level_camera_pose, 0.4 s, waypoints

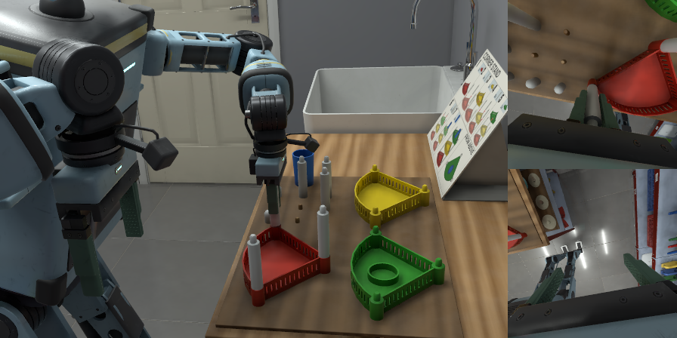R -185 349 569, 0 100 0, -18 0 -98, 110. L 1 583 1108, 0 100 0, -19 0 -98, 21. Base. Camera 676, -3 41 91, 100 7 0
R454587392500600500482500402110 L500646527500600500481500402021 B500500500

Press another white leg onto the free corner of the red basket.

L500649527500600500481500402000
